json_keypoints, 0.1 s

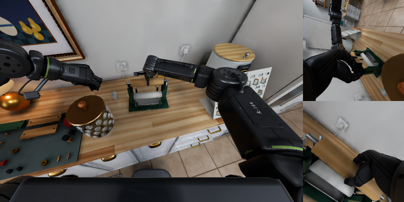R 636 28 217, 0 1 -100, 99 13 0, 44, tips 13 10 105, 17 67 105, 3 67 106, -11 67 102, -23 64 91. L 431 237 380, 50 6 -86, -11 99 0, 22, tips 13 -22 104, 20 -57 105, 6 -57 105, -8 -36 47, -19 -35 43. Base. Head 0 52. Camera 130 2 659, 61 0 -79, 0 -100 0
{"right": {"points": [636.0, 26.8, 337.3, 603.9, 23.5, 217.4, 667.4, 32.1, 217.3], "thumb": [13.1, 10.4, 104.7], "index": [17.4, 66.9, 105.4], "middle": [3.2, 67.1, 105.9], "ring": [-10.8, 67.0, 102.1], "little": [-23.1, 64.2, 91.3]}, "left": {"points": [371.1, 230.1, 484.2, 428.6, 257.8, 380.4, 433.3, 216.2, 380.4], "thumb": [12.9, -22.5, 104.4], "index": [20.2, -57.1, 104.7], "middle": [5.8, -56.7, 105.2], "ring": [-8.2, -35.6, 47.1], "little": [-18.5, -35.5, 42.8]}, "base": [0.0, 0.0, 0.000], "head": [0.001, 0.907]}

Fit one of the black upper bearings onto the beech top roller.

{"right": {"points": [638.5, 26.1, 323.5, 613.8, 23.3, 203.6, 662.3, 30.7, 203.4], "thumb": [13.2, 41.4, 96.7], "index": [17.9, 50.0, 102.3], "middle": [3.9, 58.1, 104.3], "ring": [-9.9, 63.0, 101.3], "little": [-23.4, 61.5, 91.4]}, "left": {"points": [370.5, 230.0, 484.4, 428.9, 250.6, 380.7, 432.0, 223.4, 380.6], "thumb": [14.9, -37.5, 100.4], "index": [18.5, -50.1, 103.3], "middle": [5.3, -49.1, 102.3], "ring": [-8.3, -35.3, 47.4], "little": [-18.3, -35.6, 42.9]}, "base": [-0.1, -0.3, 0.000]}
